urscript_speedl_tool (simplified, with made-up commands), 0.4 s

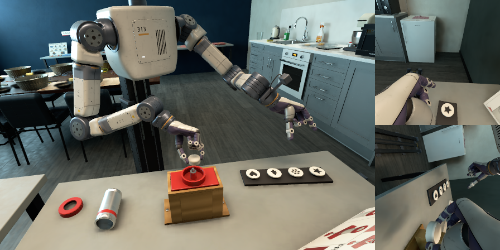R -2 403 538, 21 79 -57, 95 -2 33, 22, tips 16 21 124, 15 72 125, 6 44 64, -10 42 57, -22 41 51. L 366 340 569, 27 80 -54, -90 0 -44, 72, tips 15 12 123, 15 -106 124, 6 -43 74, -10 -40 66, -21 -39 60. Base. Camera 509, -3 46 89, 100 6 0

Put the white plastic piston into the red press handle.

right: speedl(in_tool([-0.193, -0.042, -0.083, -0.13, 0.02, -0.11]), a=5)
right: rq_move(236)
right: set_thumb([0.001, 0.008, -0.002])
right: set_index([0.003, -0.009, -0.002])
right: set_middle([0.000, 0.002, -0.003])
right: set_ring([0.000, 0.000, 0.000])
right: set_little([0.000, 0.000, 0.000])
left: speedl(in_tool([0.000, 0.000, 0.000, 0.00, 0.00, 0.00]), a=5)
left: rq_move(65)
left: set_thumb([0.000, 0.000, 0.000])
left: set_index([0.000, 0.000, 0.000])
left: set_middle([0.000, 0.000, 0.000])
left: set_ring([0.000, 0.000, 0.000])
left: set_little([0.000, 0.000, 0.000])
set_base([0.000, 0.000, 0.000])
